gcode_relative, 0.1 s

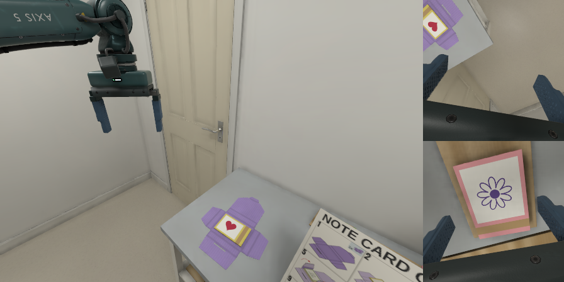R 312 -705 66, -1 0 -100, 61 -79 0, 106. L 502 157 482, 0 0 -100, 0 100 0, 110. Base. Camera 121 -5 629, 89 -5 -45, -6 -100 0

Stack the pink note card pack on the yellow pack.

T1 G91 G1 X0.3 Y-1.1 Z-5.0
